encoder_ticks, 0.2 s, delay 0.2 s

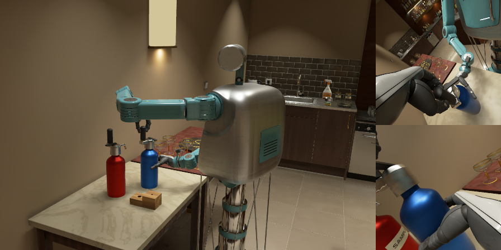R joints 37 -1 -92 65 125 47 9, 453 171 984, 38 89 -24, 92 -40 0, 91, tips 16 -7 124, 22 99 126, 5 97 127. L joints 88 54 -83 91 117 -72 -55, 458 220 1190, 0 2 -100, -3 100 2, 27, tips 17 -26 124, 25 -68 125, 6 -69 125. Torso joints 478. Base. Camera -865 1311 1668, 65 -71 -25, -73 -68 3
2473,2037,1007,2787,3467,2579,2149,91,16,-7,124,22,99,126,5,97,127,3050,2658,1100,3084,3376,1232,1424,27,17,-26,124,25,-68,125,6,-69,125,478,0,0,2048

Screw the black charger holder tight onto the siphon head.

2473,2036,1005,2779,3462,2577,2157,75,13,28,126,21,79,129,5,79,126,3059,2725,1082,3204,3263,1364,1706,28,16,-26,124,24,-67,125,6,-69,124,478,0,0,2048
